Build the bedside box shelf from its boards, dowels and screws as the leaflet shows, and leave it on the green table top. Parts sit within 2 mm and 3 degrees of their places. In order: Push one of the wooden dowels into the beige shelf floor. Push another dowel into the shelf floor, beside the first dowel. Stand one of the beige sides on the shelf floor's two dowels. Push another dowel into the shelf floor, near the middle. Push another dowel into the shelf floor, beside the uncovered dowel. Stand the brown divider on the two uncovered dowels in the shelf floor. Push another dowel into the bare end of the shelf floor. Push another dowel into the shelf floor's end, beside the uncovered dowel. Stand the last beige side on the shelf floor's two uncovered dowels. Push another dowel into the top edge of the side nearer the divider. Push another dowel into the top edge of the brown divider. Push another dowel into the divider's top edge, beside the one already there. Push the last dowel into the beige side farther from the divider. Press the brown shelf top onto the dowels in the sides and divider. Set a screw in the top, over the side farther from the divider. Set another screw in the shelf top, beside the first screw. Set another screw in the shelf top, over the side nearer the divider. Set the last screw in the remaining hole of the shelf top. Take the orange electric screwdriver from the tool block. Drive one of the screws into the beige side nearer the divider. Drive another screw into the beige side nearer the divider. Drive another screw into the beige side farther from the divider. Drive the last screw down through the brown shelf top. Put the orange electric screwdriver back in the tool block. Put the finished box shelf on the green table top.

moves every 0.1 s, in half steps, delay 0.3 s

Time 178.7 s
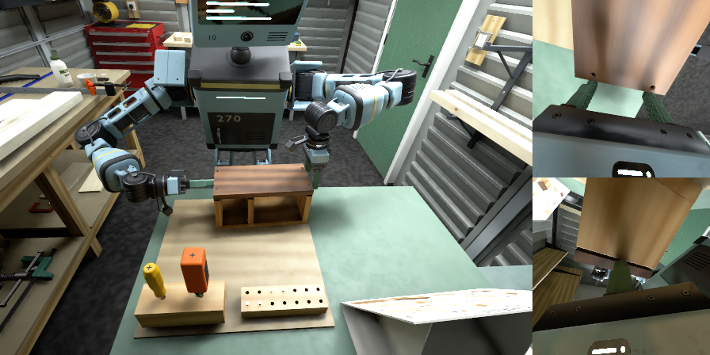C539 R462624405597509523476555580000e355613447 L540624412503600500488500599080e605559451

R488510503489492515500 L508512501
R492512499478484528500 L506514501
R494520497466474545500 L502520500
R494526499455466558500 L500526500
R492530497448462565500 L500530500
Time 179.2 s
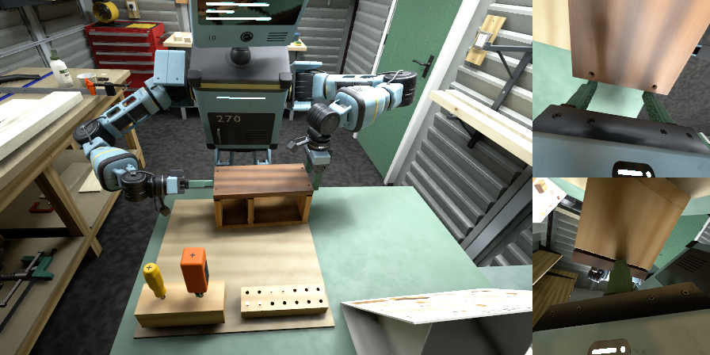C539 R461626406595517526468558575000e354611447 L541625412501600500489500599080e606560452

R492532497446460569500 L502532500e498506496
R491532495446460571500 L500534500
R489532495446460571500e561434440 L500530500500498500500
R489528495448462565500 L500524500
R491526495453468559500 L500522500
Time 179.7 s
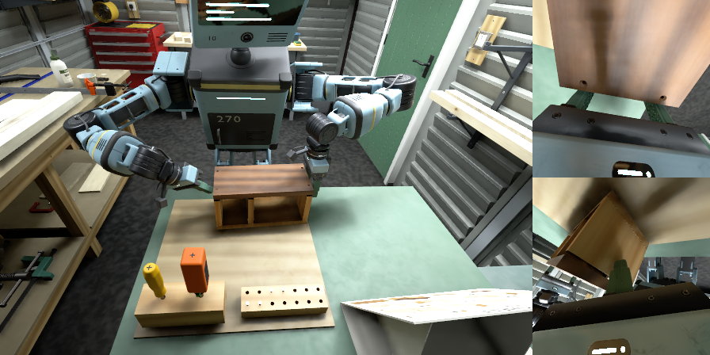C539 R459633405557576531418548530000e362597432 L541633412501600500490500599080e606563451

R494520497466476543500 L500518500
R498512496476484528500 L500512498
R498514498489492515500 L500512498
R500518502 L500516500
R500520502 L500518500
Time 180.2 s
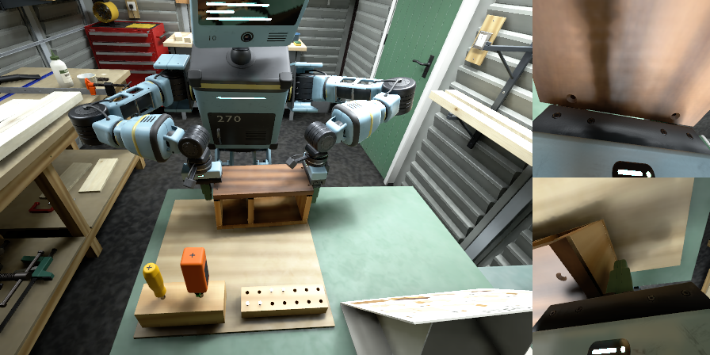C539 R457640404504600503400504492000e378583419 L541639412501600500489500599080e606565450

R500522502 L500518500
R498528502 L500524502
R498532502 L502528502502500500500
R496534502 L502530502
R496536502 L504532502
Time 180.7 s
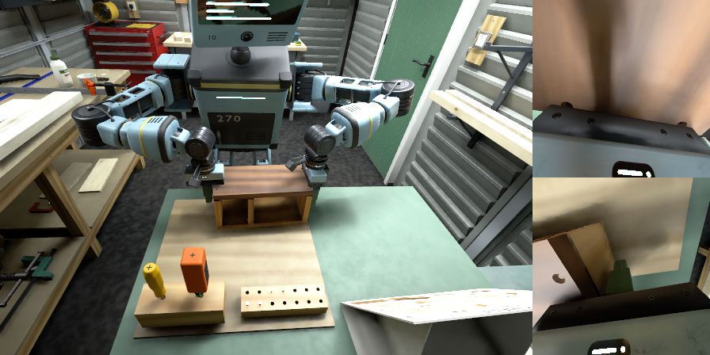C539 R457642403501600499401501489000e381584418 L541642412500600499489501599080e606567450

R494538503 L504536502
R494540503 L504536502
R494542503 L504538502
R494544503 L506540501
L506542501
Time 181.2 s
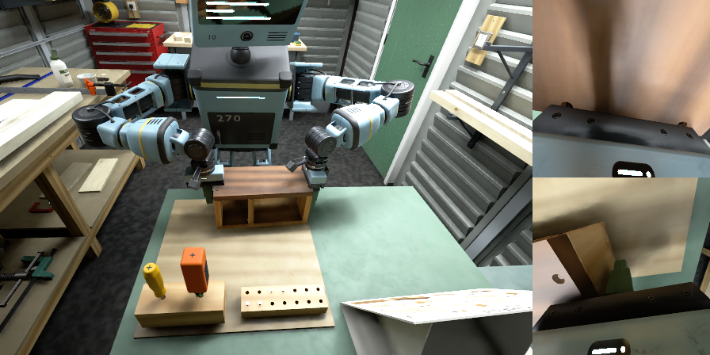C539 R457643403503600499401503489000e380585418 L541643412498600499489501599080e606568450

R492544503
hold
hold
R492546503 L506544501
R492548503 L506546501
hold
